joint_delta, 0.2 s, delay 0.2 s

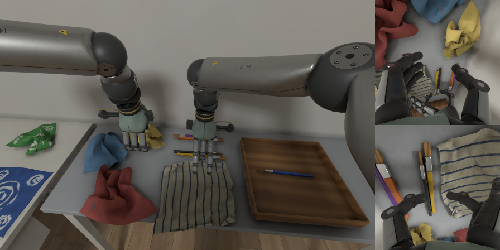R joints 108 0 -120 69 -71 34 -22, 579 -7 44, -11 0 -99, -99 -1 11, 36, tips 0 -29 129, 23 102 129, 0 25 131, -23 102 129. L joints 127 36 -121 114 -68 9 -17, 552 191 132, 26 1 -97, 97 -2 26, 60, tips 0 40 145, 23 -38 147, 0 -38 147, -23 -38 147. Torso joints 616. Base. Camera 140 9 551, 75 7 -66, 9 -100 0

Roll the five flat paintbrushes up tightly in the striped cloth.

R499495496491508489495497t500503500i500501500r500501500 L500500500500500500500501t500500500i500500500m500500500r500500500
